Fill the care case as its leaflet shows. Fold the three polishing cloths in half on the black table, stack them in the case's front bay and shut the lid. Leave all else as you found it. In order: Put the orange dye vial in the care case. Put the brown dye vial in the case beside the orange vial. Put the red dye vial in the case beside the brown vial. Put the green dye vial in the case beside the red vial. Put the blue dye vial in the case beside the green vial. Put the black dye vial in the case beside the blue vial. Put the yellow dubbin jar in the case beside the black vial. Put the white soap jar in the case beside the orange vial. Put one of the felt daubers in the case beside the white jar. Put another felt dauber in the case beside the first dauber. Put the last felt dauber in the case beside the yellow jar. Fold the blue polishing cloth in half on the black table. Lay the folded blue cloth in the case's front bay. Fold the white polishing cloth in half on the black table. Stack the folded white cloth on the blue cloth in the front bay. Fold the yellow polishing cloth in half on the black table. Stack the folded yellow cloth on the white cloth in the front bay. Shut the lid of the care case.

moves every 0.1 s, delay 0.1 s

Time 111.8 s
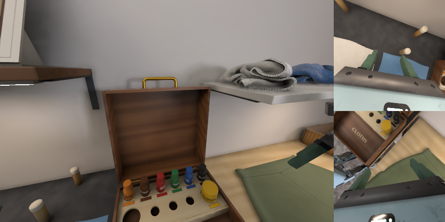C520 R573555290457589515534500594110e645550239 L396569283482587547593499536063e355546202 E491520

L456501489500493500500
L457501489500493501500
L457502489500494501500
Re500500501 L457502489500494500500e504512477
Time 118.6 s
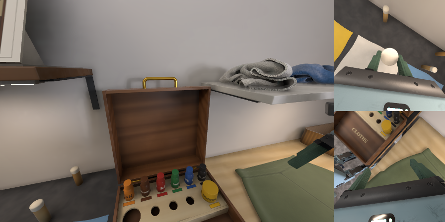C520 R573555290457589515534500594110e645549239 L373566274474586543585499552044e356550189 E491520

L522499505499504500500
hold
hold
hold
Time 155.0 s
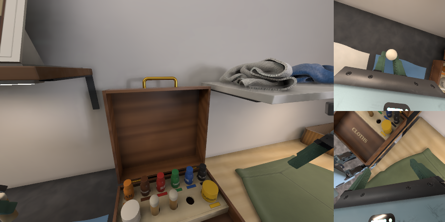C520 R573555290457589515534500594110e645549239 L411572290486586549596500529021e358543221 E491520

L539494499500504500500
L539495499500504499500
L538496499500505499500
L535497499500505500500e516488531
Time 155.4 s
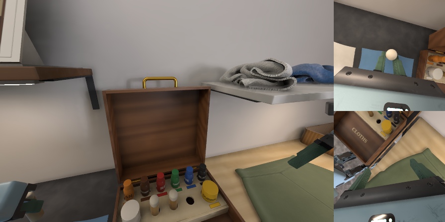C520 R573555290457589515534500594110e645549239 L428569290489586550597499522021e364540237 E491520

L522499499
hold
hold
L499500500
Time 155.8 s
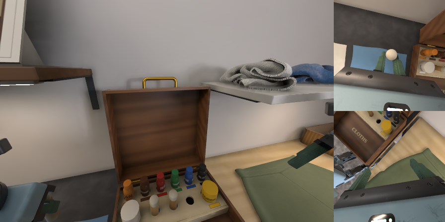C520 R573555290457589515534500594110e645549239 L434569290490586550598500520021e366537242 E491520

L503500500
L517499499500502500500
L531498498500504500500
L538498498500504500500
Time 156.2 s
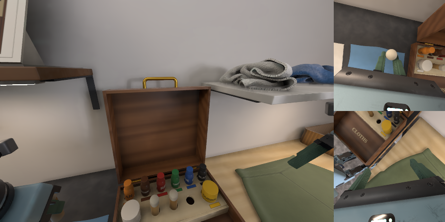C520 R573555290457589515534500594110e645549239 L441569289492586550598500517021e371535248 E491520

L539499498500504500500e528486532
L538499497500505500500
L538499497500505500500
L539499497500504500500
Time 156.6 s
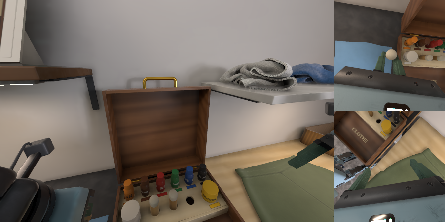C520 R573555290457589515534500594110e645549239 L458568288495586551599500511021e384530262 E491520

L539499498500504500500
L538499498500505499500
L538500499500505499500
L539500500500505500500e536490517
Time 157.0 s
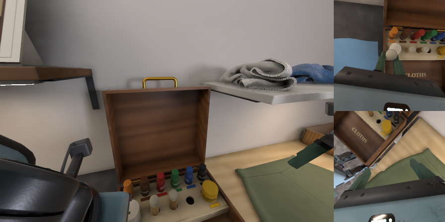C520 R573555290457589515534500594110e645549239 L475568287498586551600499504021e400527272 E491520

L540501501500504500500
L540502503500504500500
L540503506500505500500
L539503508501505499500
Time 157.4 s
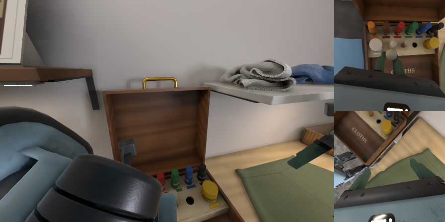C520 R573556290457589515534500594110e645549239 L492569289501586551600500497021e417525279 E491520

L538504509500505499500
L535504511500504499500
L532505514500504500500
L528507521
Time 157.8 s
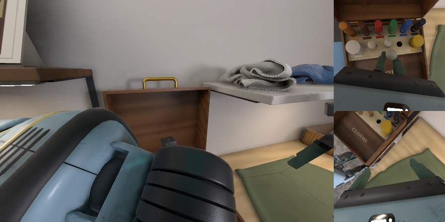C520 R573556290457589515534500594110e645549239 L508571294505586550600500491021e430526282 E491520

L524509526
L516511525
L508513519
L502512512
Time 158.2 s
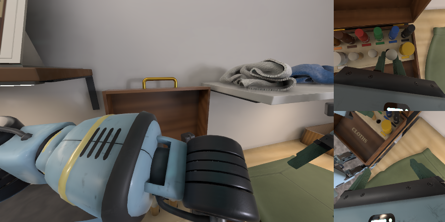C520 R573556290457589515534500594110e645549239 L516576304505587550600500490021e436530283 E491520

L500509506
hold
hold
hold
